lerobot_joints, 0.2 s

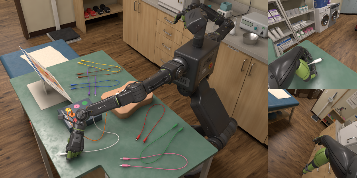R joints 81 90 -51 115 83 -87 33, 399 -429 1079, -1 1 -100, 99 -16 -1, 96, tips 15 -12 123, 21 106 124, 4 106 125, -13 107 122, -28 104 102. L joints -1 95 -32 42 73 -54 118, 190 920 896, 29 35 -89, 78 -63 0, 9, tips 18 -29 107, 18 -64 108, 6 -43 74, -10 -40 66, -22 -39 59. Torso joints 370. Base. Camera -593 1338 1989, 50 -60 -62, -76 -65 1
{"right_j1.pos": 81.4, "right_j2.pos": 89.7, "right_j3.pos": -51.3, "right_j4.pos": 115.2, "right_j5.pos": 82.5, "right_j6.pos": -86.7, "right_j7.pos": 33.5, "right_grip.pos": 100, "right_thumb_x.pos": 15.0, "right_thumb_y.pos": -12.1, "right_thumb_z.pos": 123.1, "right_index_x.pos": 21.1, "right_index_y.pos": 105.7, "right_index_z.pos": 124.2, "right_middle_x.pos": 4.0, "right_middle_y.pos": 106.3, "right_middle_z.pos": 125.3, "right_ring_x.pos": -12.5, "right_ring_y.pos": 106.7, "right_ring_z.pos": 121.6, "right_little_x.pos": -28.1, "right_little_y.pos": 104.4, "right_little_z.pos": 102.2, "left_j1.pos": -1.2, "left_j2.pos": 94.6, "left_j3.pos": -31.7, "left_j4.pos": 41.6, "left_j5.pos": 73.0, "left_j6.pos": -54.0, "left_j7.pos": 117.9, "left_grip.pos": 10, "left_thumb_x.pos": 18.0, "left_thumb_y.pos": -29.4, "left_thumb_z.pos": 106.5, "left_index_x.pos": 17.8, "left_index_y.pos": -64.3, "left_index_z.pos": 107.8, "left_middle_x.pos": 6.3, "left_middle_y.pos": -43.3, "left_middle_z.pos": 74.4, "left_ring_x.pos": -10.0, "left_ring_y.pos": -40.2, "left_ring_z.pos": 66.5, "left_little_x.pos": -21.6, "left_little_y.pos": -39.4, "left_little_z.pos": 59.2, "t1.pos": 370.2, "forward.pos": 0.0, "left.pos": 0.0, "turn_left.pos": 0.0}

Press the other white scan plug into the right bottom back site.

{"right_j1.pos": 81.4, "right_j2.pos": 89.7, "right_j3.pos": -51.3, "right_j4.pos": 115.2, "right_j5.pos": 82.5, "right_j6.pos": -86.8, "right_j7.pos": 33.5, "right_grip.pos": 100, "right_thumb_x.pos": 14.9, "right_thumb_y.pos": -12.0, "right_thumb_z.pos": 123.1, "right_index_x.pos": 21.1, "right_index_y.pos": 105.6, "right_index_z.pos": 124.2, "right_middle_x.pos": 3.9, "right_middle_y.pos": 106.3, "right_middle_z.pos": 125.3, "right_ring_x.pos": -12.6, "right_ring_y.pos": 106.7, "right_ring_z.pos": 121.6, "right_little_x.pos": -28.2, "right_little_y.pos": 104.3, "right_little_z.pos": 102.2, "left_j1.pos": -1.2, "left_j2.pos": 94.3, "left_j3.pos": -31.4, "left_j4.pos": 41.5, "left_j5.pos": 72.7, "left_j6.pos": -54.0, "left_j7.pos": 117.9, "left_grip.pos": 3, "left_thumb_x.pos": 17.0, "left_thumb_y.pos": -34.4, "left_thumb_z.pos": 106.5, "left_index_x.pos": 17.8, "left_index_y.pos": -59.3, "left_index_z.pos": 107.9, "left_middle_x.pos": 5.5, "left_middle_y.pos": -43.4, "left_middle_z.pos": 74.1, "left_ring_x.pos": -10.0, "left_ring_y.pos": -40.2, "left_ring_z.pos": 66.8, "left_little_x.pos": -21.5, "left_little_y.pos": -39.5, "left_little_z.pos": 58.9, "t1.pos": 370.1, "forward.pos": 0.2, "left.pos": 0.0, "turn_left.pos": 0.0}
